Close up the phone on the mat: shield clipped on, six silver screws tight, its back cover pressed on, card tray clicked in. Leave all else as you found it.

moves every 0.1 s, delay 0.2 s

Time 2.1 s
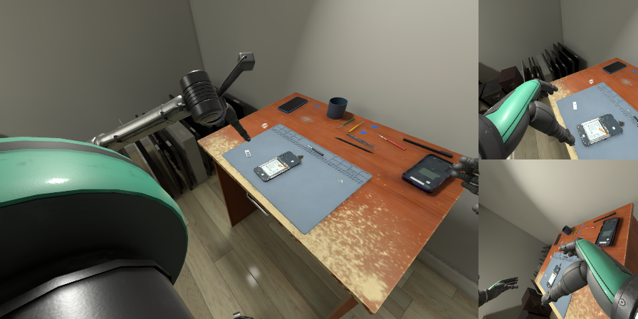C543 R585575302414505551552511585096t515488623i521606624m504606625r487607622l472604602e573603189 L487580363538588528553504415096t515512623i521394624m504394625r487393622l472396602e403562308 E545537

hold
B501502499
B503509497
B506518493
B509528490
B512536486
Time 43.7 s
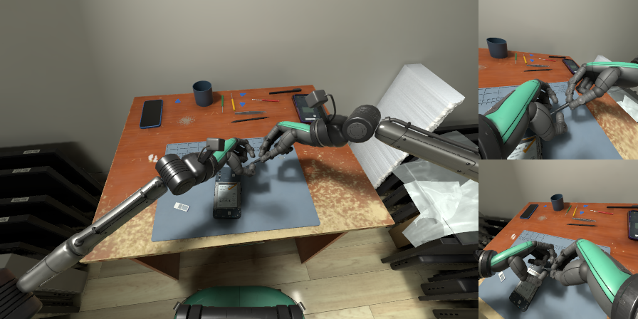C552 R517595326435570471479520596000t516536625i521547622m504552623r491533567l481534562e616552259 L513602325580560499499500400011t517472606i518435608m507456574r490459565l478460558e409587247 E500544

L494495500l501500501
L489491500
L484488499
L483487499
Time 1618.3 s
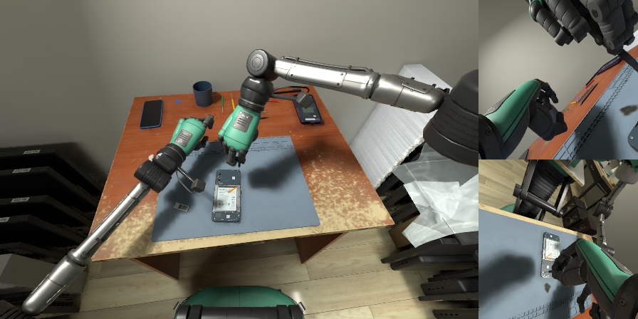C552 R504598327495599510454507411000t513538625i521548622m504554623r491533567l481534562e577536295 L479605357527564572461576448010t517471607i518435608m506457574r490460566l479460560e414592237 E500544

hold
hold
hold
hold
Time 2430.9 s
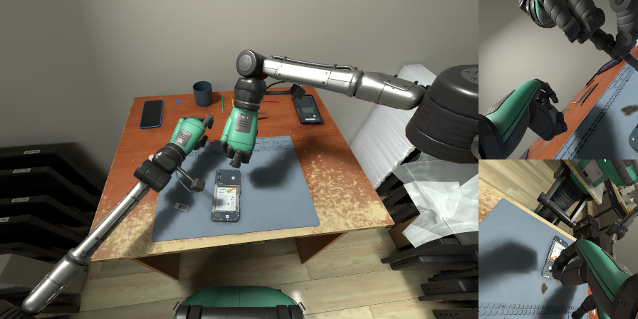C552 R504600328490599511481509402000t512538624i521548622m504555623r491533567l481534562e572536296 L479605357527564572461576448011t517471607i518435608m506457574r490460566l479460560e414592238 E500544

hold
hold
hold
R500500499500502500500
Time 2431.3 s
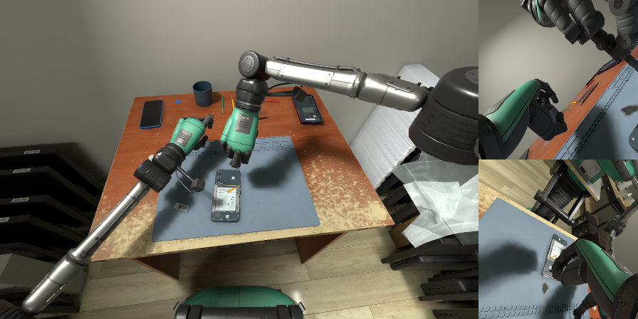C552 R504600328491599511478509403000t512538624i521548622m504555623r491533567l481534562e573536296 L479605357527564572461576448011t517471607i518435608m506457574r490460566l479460560e414592237 E500544

R501500498500503500500
R501500499500503500500
hold
hold
hold
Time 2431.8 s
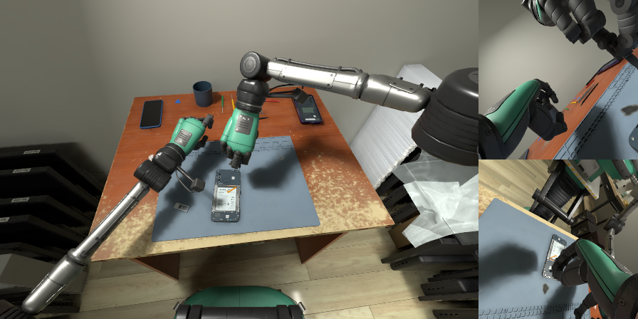C552 R504600327491599511474509404000t512538624i521548622m504555623r491533567l481534562e574536296 L479605357527564572461576448011t517471607i518435608m506457574r490460566l479460560e414592237 E500544

R500499500500502500500
R500499499500503500500
R500500499500503500500
hold
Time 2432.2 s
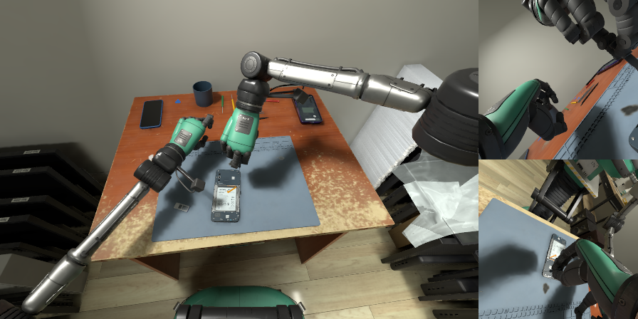C552 R504600327491599512472509404000t512538624i521548622m504555623r491533567l481534562e574536296 L479605357527564572461576448011t517471607i518435608m506457574r490460566l479460560e414592237 E500544

hold
R499499500
hold
R500499500500501500500
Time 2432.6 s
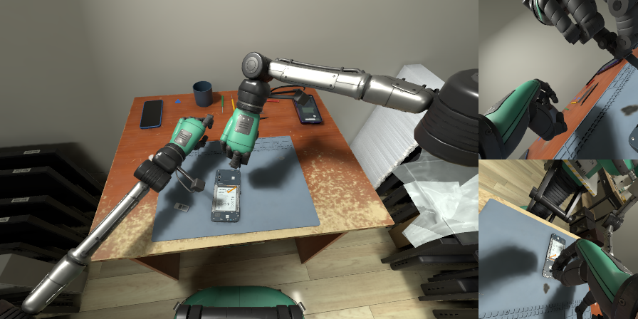C552 R504600327492599512471509405000t512538624i521548622m504555623r491533567l481534562e574537296 L479605357527564572461576448011t517471607i518435608m506457574r490460566l479460560e414592237 E500544

R500500500500503500500
R500500499500503500500e503497500
hold
R500499500
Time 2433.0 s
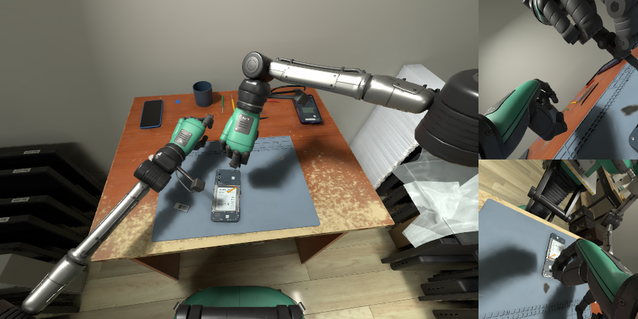C552 R504600327492599512468509406000t512538624i521548622m504555623r491533567l481534562e575536296 L479605357527564572461576448011t517471607i518435608m506457574r490460566l479460560e414592237 E500544

hold
hold
R500500499500502500500
R500500499499504500500
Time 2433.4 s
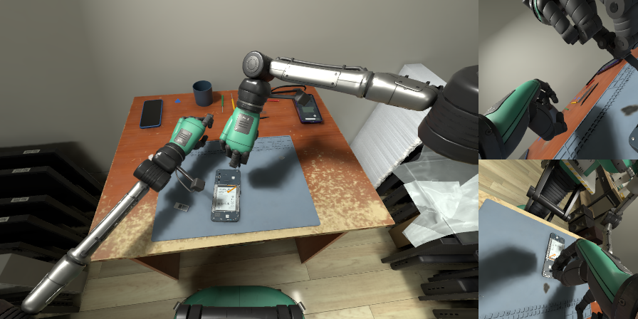C552 R504600327492599512468509406000t512538624i521548622m504555623r491533567l481534562e575535296 L479605357527564572461576448011t517471607i518435608m506457574r490460566l479460560e413592237 E500544

hold
hold
R499499500500502500500
R499499500500504500500
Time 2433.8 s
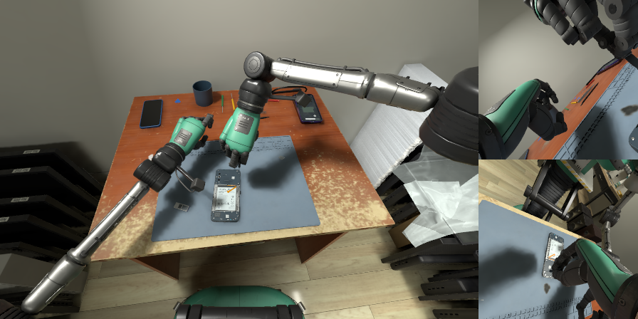C552 R504600327492599511465508407000t512538624i521548622m504555623r491533567l481534562e576536295 L479605357527564572461576448011t517471607i518435608m506457574r490460566l479460560e413592237 E500544

hold
hold
R500500500500502500500
R500500500500504500500
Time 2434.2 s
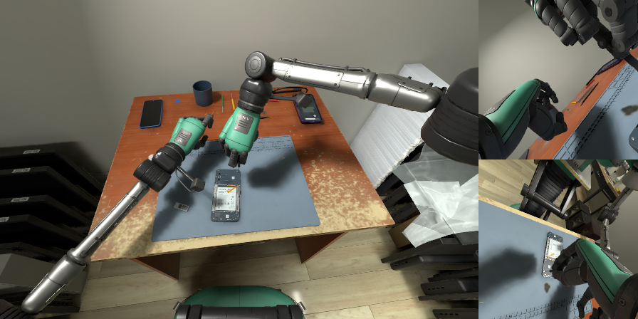C552 R504600327493599512461508408000t512538624i521548622m504555623r491533567l481534562e576536295 L479605357527564572461576448011t517471607i518435608m506457574r490460566l479460560e413592237 E500544

hold
hold
R500500499
R500501499
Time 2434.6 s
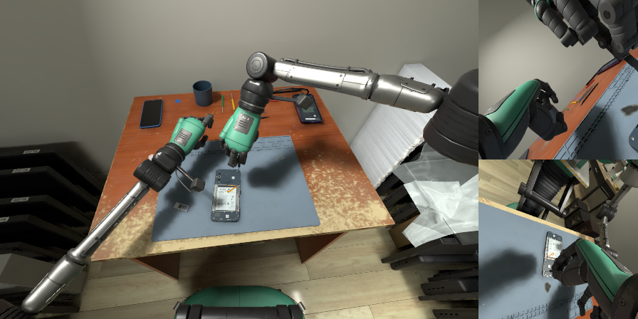C552 R504600327493599512458508409000t512538624i521548622m504555623r491533567l481534562e577536295 L479605357527564572461576448011t517471607i518435608m506457574r490460566l479460560e413592237 E500544

hold
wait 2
R500499500
hold
R500499500500501500500
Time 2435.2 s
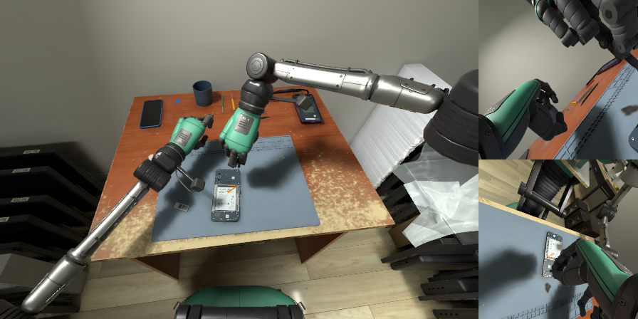C552 R504600327493599512458508409000t512538624i521548622m504555623r491533567l481534562e577536295 L479605357527564572461576448011t517471607i518435608m506457574r490460566l479460560e413592237 E500544

R500499500500502500500
R500499500500504500500
R500500499500504500500
hold
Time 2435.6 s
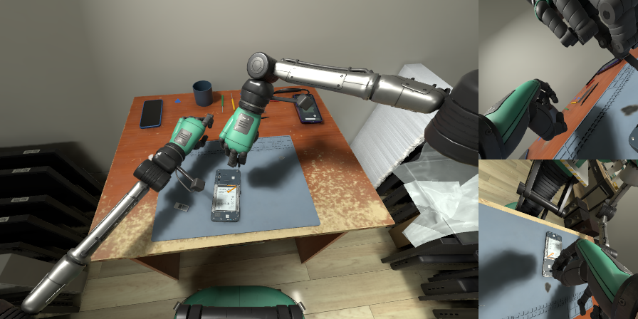C552 R504600327494599512455508411000t512538624i521548622m504555623r491533567l481534562e578536295 L479605357527564572461576448011t517471607i518435608m506457574r490460566l479460560e413592237 E500544

hold
hold
R500499500500502500500
R500499500500504500500
hold
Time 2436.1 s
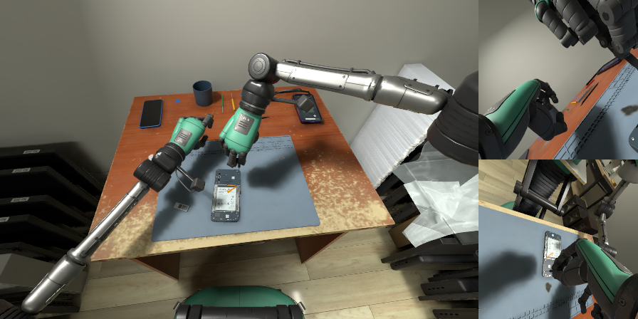C552 R504600327494599512454508412000t512538624i521548622m504555623r491533567l481534562e578536295 L479605357527564572461576448011t517471607i518435608m506457574r490460566l479460560e413592237 E500544

hold
hold
R499500500500502500500
R499500499500504500500
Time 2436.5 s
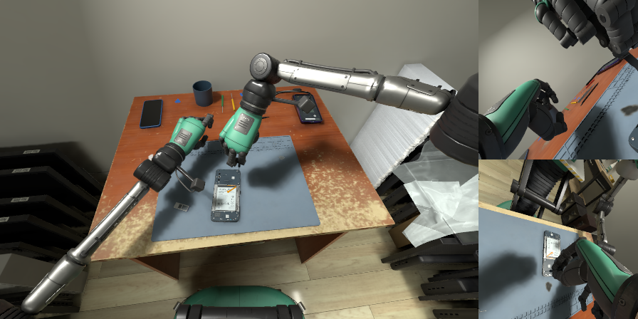C552 R504600327494599512451508413000t512538624i521548622m504555623r491533567l481534562e579536294 L479605357527564572461576448011t517471607i518435608m506457574r490460566l479460560e413592237 E500544

R500500499
hold
hold
hold
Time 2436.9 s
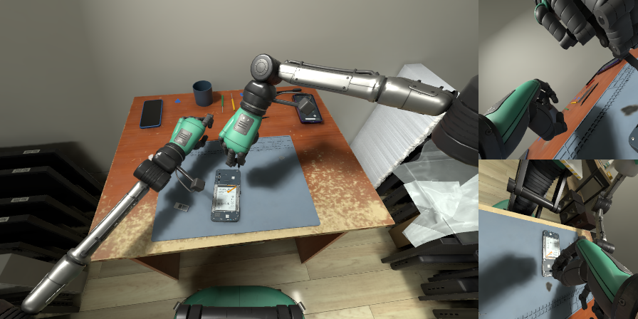C552 R504600327495599512448508415000t512538624i521548622m504555623r491533567l481534562e580536294 L479605357527564572461576448011t517471607i518435608m506457574r490460566l479460560e413592237 E500544

R500500500500502500500
R500500500500504500500
hold
hold
hold
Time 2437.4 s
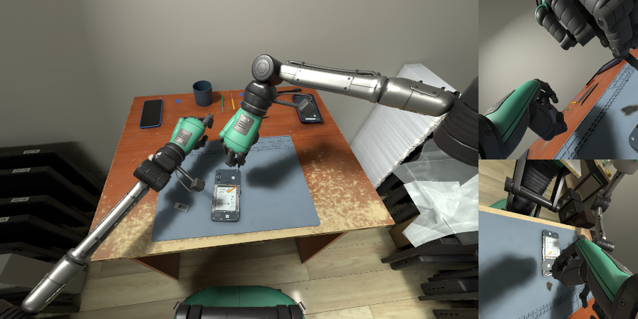C552 R504600327495599513445508417000t512538624i521548622m504555623r491533567l481534562e581536294 L479605357527564572461576448011t517471607i518435608m506457574r490460566l479460560e413592237 E500544

hold
R500500500
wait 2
R500499500
hold
R500499500500501500500
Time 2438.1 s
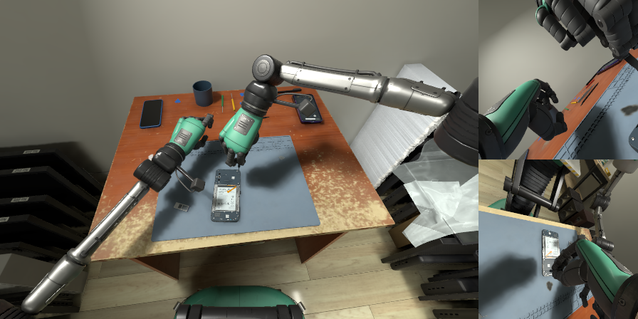C552 R504600327495599513445508417000t512538624i521548622m504555623r491533567l481534562e581536294 L479605357527564572461576448011t517471607i518435608m506457574r490460566l479460560e413592237 E500544

R500499500500502500500
R500499499500504500500e503496500
R500500499500504500500
R500500499500503500500
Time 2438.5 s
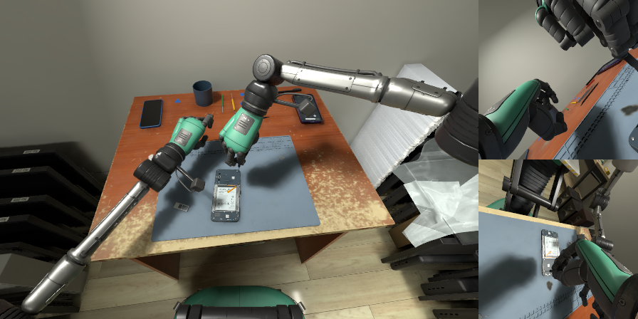C552 R504600327495599513442508419000t512538624i521548622m504555623r491533567l481534562e581536294 L479605357527564572461576448011t517471607i518435608m506457574r490460566l479460560e413592237 E500544

hold
hold
R500500500
R500501500
hold
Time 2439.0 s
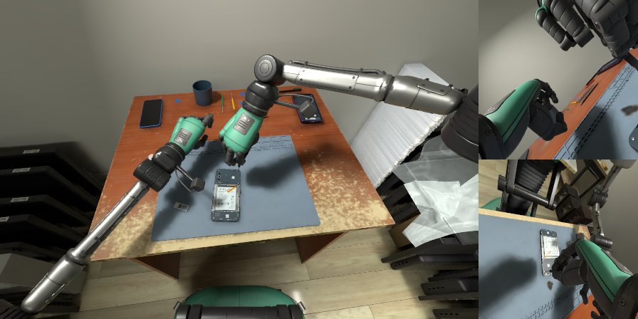C553 R504600327496599513440508420000t512538624i521548622m504555623r491533567l481534562e582535293 L479604357527564572461576448011t517471607i518435608m506457574r490460566l479460560e413592237 E500544

hold
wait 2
R501501500
hold
R501501500
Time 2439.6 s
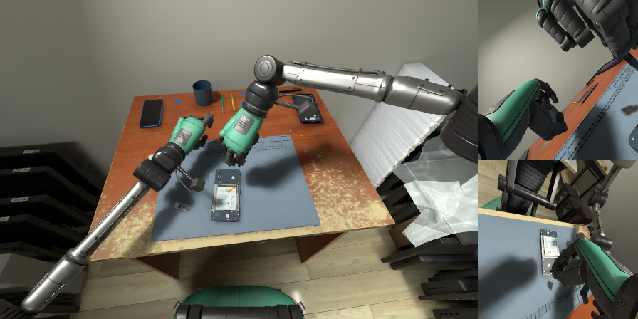C552 R504600327496599513440508420000t512538624i521548622m504555623r491533567l481534562e582535293 L479604357527564572461576448011t517471607i518435608m506457574r490460566l479460560e413592237 E500544

R501501500500503499500
R500501499500507499500
R500501499500511500500
R499501499500513500500
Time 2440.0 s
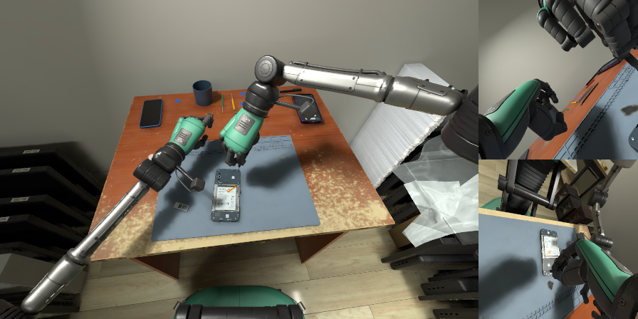C552 R504600327497599513438508422000t512538624i521548622m504554623r491533567l481534562e583535293 L479604357527564572461576448011t517471607i518435608m506457574r490460566l479460560e413592237 E500544

R499501500500514500500
R499501500499515500500
R499501499499515500500
R499501499500514500500e509495496
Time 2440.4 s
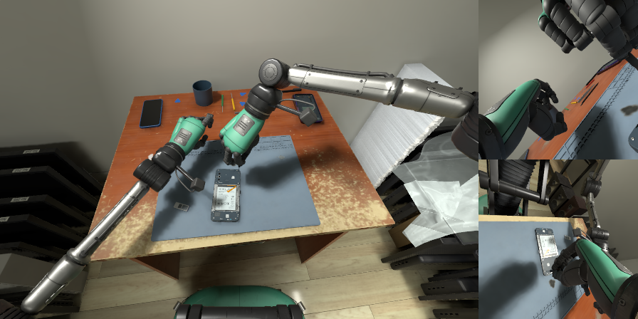C552 R504600326499599513426508434000t512538624i521548622m504554623r491533567l481534562e586535292 L479604357527564572461576448011t517471607i518435608m506457574r490460566l479460560e413592237 E500544

R499501499500512500500
R500501500500510500500
hold
R500501500
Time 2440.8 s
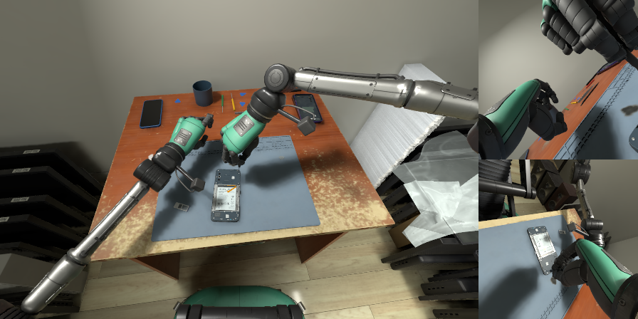C552 R503600326501599513415508448000t512538624i521548622m504554623r491533567l481534562e589534290 L479604357527564572461576448011t517471607i518435608m506457574r490460566l479460560e413592237 E500544

hold
hold
R500501499500503500500
R500501499500507500500
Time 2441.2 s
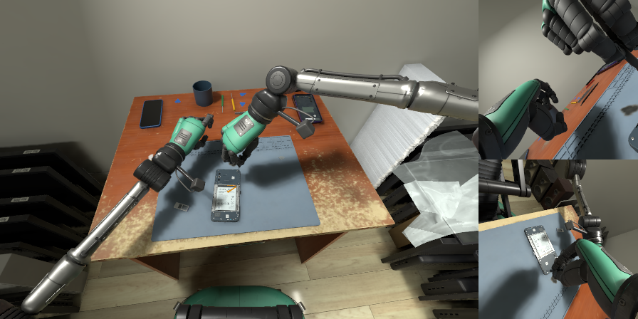C552 R503600326502599513413508451000t512538624i521548622m504554623r491533567l481534562e589534290 L479605357527564572461576448011t517471607i518435608m506457574r490460566l479460560e413592237 E500544

R499501500500510499500
R499501500499512499500
R499501500499513500500
R499501500500513500500
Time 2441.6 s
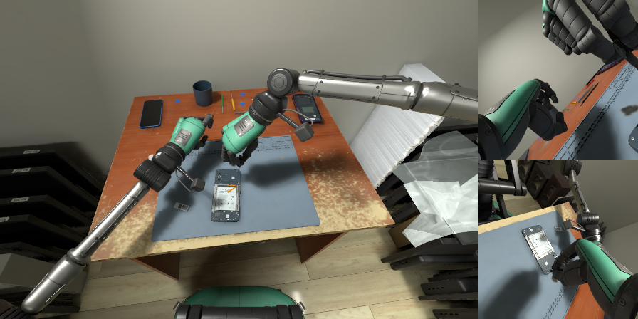C552 R503600326504599513409508460000t512538624i521548622m504554623r491533567l481534562e591533290 L479604357527564572461576448011t517471607i518435608m506457574r490460566l479460560e413592237 E500544

R499501499500513500500
R499501500500513500500e503492499
R499501500500511500500
R499501500500509500500
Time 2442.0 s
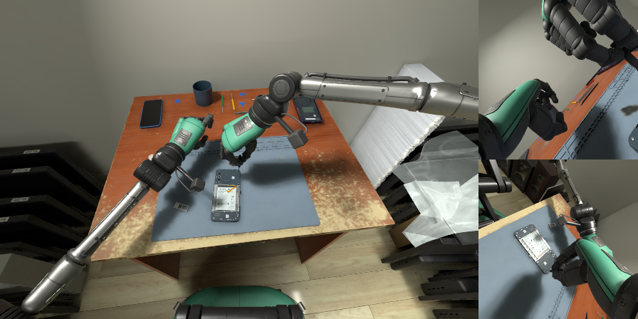C552 R502600326506599511403508479000t512538624i521548622m504554623r491533567l481534562e593531289 L479605357527564572461576448011t517471607i518435608m506457574r490460566l479460560e413592237 E500544

hold
hold
hold
R500501500500504500500
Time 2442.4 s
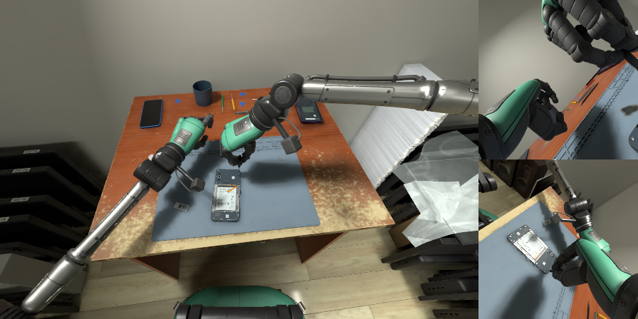C552 R502600326507599510401508487000t512538624i521548622m504554623r491533567l481534562e594530288 L479604357527564572461576448011t517471607i518435608m506457574r490460566l479460560e413592237 E500544

R500501500500507500500
R499501500500510500500
R499501500500512499500
R499501500499513499500
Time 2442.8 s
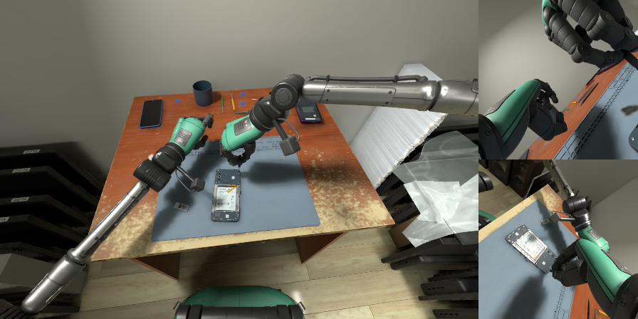C552 R502600326507599510401508493000t512538624i521548622m504554623r491533567l481534562e594529288 L479604357527564572461576448011t517471607i518435608m506457574r490460566l479460560e413592237 E500544

R499501500499513500500
R499501501500513500500
R499501501500513500500
R499501500500511500500
